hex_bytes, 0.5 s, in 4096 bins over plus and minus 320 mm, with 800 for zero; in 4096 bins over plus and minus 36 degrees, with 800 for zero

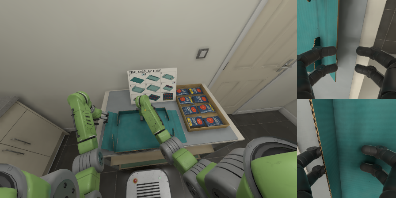R -43 723 449, -3 97 24, 10 24 -97, 49, tips 18 -32 133, 18 32 131, -18 32 131, -18 -32 131. L -333 644 338, 11 99 3, -98 12 -18, 31, tips 19 23 131, 18 -24 131, -18 -24 131, -18 24 130. Base. Camera 741, 0 76 65, 100 0 0

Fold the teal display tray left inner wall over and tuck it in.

7FE7FE80280080080090B8027FA7FE8008008008008008008008008007FE8398A98A88338C2C01800800800800800800800800800800800800800800800
